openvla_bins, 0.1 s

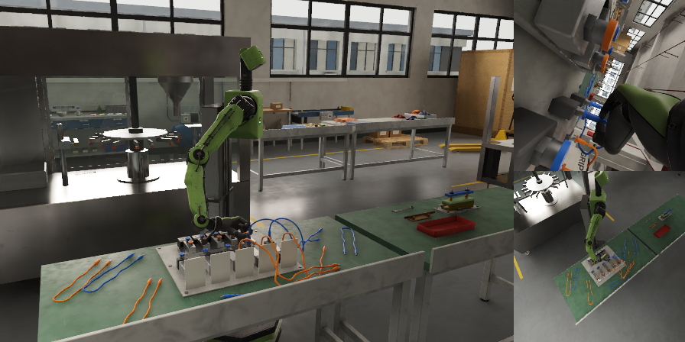R -23 270 1730, 87 36 -34, 45 -25 86, 0, tips 17 37 105, 19 58 107, 7 43 69, -10 40 61. Base. Camera 1629, 1 -97 -24

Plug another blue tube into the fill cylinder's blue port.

128 128 128 128 128 128 38 128 127 129 128 130 128 128 127 127 128 128 128 128 128 128
